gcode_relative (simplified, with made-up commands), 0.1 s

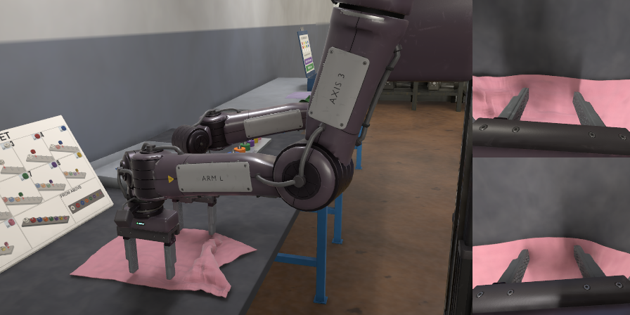R 490 -75 824, 0 0 -100, -100 1 0, 72. L 492 129 824, 0 0 -100, 100 -1 0, 72. Base. Camera 51 834 1280, 33 -90 -28, -94 -33 -3

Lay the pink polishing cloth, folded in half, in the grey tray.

T1 G91 G1 X-0.2 Y-0.3 Z-4.1
T2 G91 G1 X0.0 Y0.3 Z-3.8
